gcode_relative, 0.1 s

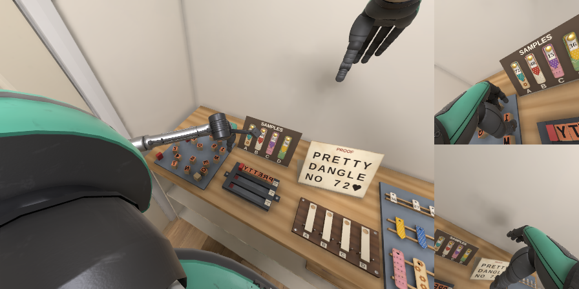R 552 52 1225, 0 0 -100, 100 0 0, 96, tips 15 -12 123, 21 106 124, 4 106 125, -13 107 122, -28 104 102. L 470 290 887, 5 0 -100, -91 -42 -5, 25, tips 15 -19 124, 15 -74 126, 6 -43 74, -10 -40 66, -22 -39 60. Base. Head 37 46. Camera 83 49 1389, 52 42 -74, 60 -80 -3

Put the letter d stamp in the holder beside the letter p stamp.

T2 G91 G1 X8.0 Y19.3 Z-1.8 A-0.3 B0.7 C4.8 S24.9
